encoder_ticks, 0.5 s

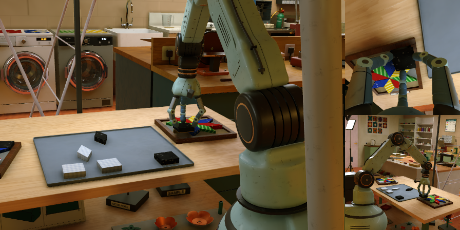R joints 69 33 96 12 49 -59, 173 -489 912, 0 1 -100, 95 -30 -1, 49, tips 0 -32 147, 28 17 147, -28 18 147. Torso joints 244. Base. Camera 82 788 1314, 10 -95 -29, -99 -11 4
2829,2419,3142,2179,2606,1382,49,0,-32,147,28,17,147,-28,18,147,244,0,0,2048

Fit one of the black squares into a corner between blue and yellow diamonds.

2829,2432,3140,2181,2595,1373,34,0,-24,144,19,11,143,-18,11,144,244,0,0,2048
